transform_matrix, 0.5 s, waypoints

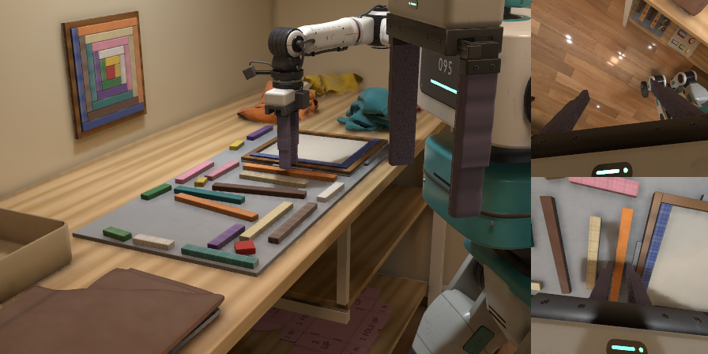R 313 -402 41, 0 0 -100, -60 -80 0, 27. L 369 450 301, 0 0 -100, 0 -100 0, 128. Base. Camera 620 998 507, -17 -93 -33, -98 19 -2
right matrix: 0.799 -0.601 -0.005 0.313 -0.601 -0.799 0.005 -0.402 -0.007 -0.001 -1.000 0.041; gripper: 0.027
left matrix: 1.000 0.001 0.000 0.369 0.001 -1.000 0.000 0.450 0.000 0.000 -1.000 0.301; gripper: 0.128
base: 0.000 0.000 0.000

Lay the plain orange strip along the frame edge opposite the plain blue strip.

right matrix: 0.802 -0.598 0.000 0.313 -0.598 -0.802 0.010 -0.402 -0.006 -0.008 -1.000 0.027; gripper: 0.014
left matrix: 1.000 0.000 0.000 0.369 0.000 -1.000 0.000 0.451 0.000 0.000 -1.000 0.300
